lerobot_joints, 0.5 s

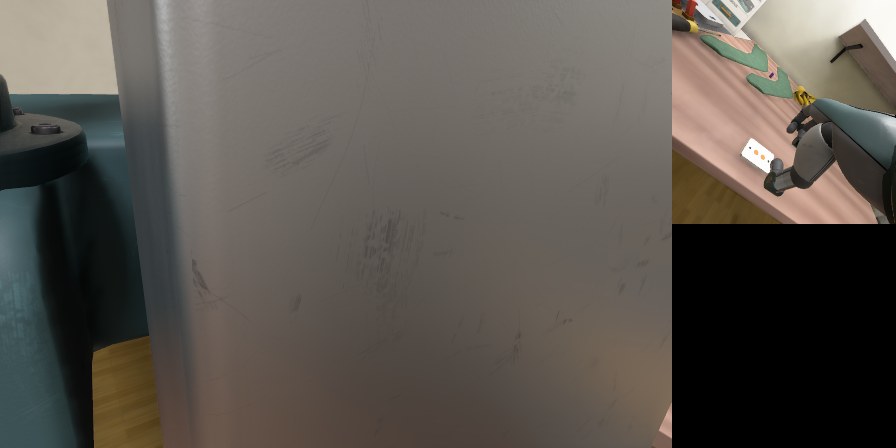R joints 85 68 115 -51 0, 115 -504 68, 2 -21 -98, 7 -97 21, 30, tips 16 16 107, 16 78 108, 6 43 74. Torso joints 936. Base. Camera -191 125 428, 80 -48 -36, -50 -87 6
{"j1.pos": 85.5, "j2.pos": 67.6, "j3.pos": 114.6, "j4.pos": -51.5, "j5.pos": 0.2, "grip.pos": 31, "thumb_x.pos": 15.6, "thumb_y.pos": 15.9, "thumb_z.pos": 106.9, "index_x.pos": 16.2, "index_y.pos": 78.5, "index_z.pos": 107.6, "middle_x.pos": 6.2, "middle_y.pos": 43.4, "middle_z.pos": 74.0, "t1.pos": 935.8, "forward.pos": 0.0, "left.pos": 0.0, "turn_left.pos": 0.0}

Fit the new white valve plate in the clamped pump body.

{"j1.pos": 85.0, "j2.pos": 73.8, "j3.pos": 100.9, "j4.pos": -32.2, "j5.pos": 0.7, "grip.pos": 31, "thumb_x.pos": 16.4, "thumb_y.pos": 15.7, "thumb_z.pos": 107.1, "index_x.pos": 16.2, "index_y.pos": 78.6, "index_z.pos": 107.7, "middle_x.pos": 6.3, "middle_y.pos": 43.4, "middle_z.pos": 74.2, "t1.pos": 935.8, "forward.pos": 0.0, "left.pos": 0.0, "turn_left.pos": 0.0}
